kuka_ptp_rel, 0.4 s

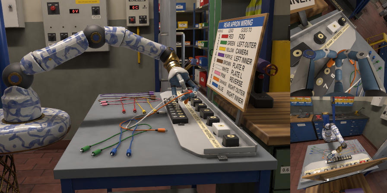R joints -9 58 8 55 -63 78 -165, 715 -65 962, 21 -78 -59, -96 -29 5, 3, tips 0 -14 132, 4 2 133, -8 4 133. Torso joints 494. Base. Camera 513 -1078 1203, 4 97 -22, 100 -4 -3

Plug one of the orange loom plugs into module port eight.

PTP_REL {A1 0.29, A2 -0.78, A3 -0.32, A4 2.50, A5 -0.18, A6 -1.20, A7 1.34}
GRIP(0.2)
SET_thumb({thumb_x 0.0, thumb_y -0.9, thumb_z 0.9})
